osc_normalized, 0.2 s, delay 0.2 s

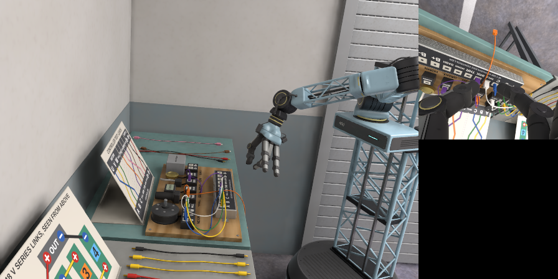R 704 58 1004, 43 2 -90, -4 100 0, 28, tips 0 -27 176, 30 122 159, 0 25 178, -30 121 160. Base. Camera 1511 1387 1612, -39 -86 -32, -92 38 8

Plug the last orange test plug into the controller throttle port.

[-0.064, 0.006, -0.313, 0.013, -0.106, 0.031, 0.64, 0.000, 0.000, 0.000, 0.000, 0.000, 0.000, 0.000, 0.000, 0.000, 0.000, 0.000, 0.000, 0.000, 0.000, 0.000]
